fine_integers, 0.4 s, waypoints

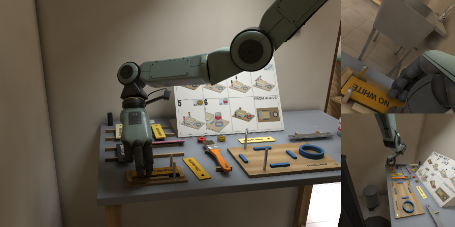R 236 483 38, -1 -4 -100, -100 10 1, 16, tips 18 37 149, 31 68 150, 8 75 149, -14 51 67. Base. Camera -542 558 472, 93 -17 -33, -18 -98 1
23638,48295,3779,20859,-23037,323,1563,1786,3673,14855,3090,6824,14995,816,7468,14940,-1358,5140,6749,0,0,0

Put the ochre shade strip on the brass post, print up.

23637,48290,3624,20923,-22997,321,4424,1948,2216,14860,3066,8609,14962,820,8746,14967,-1351,4790,7892,-4,0,2
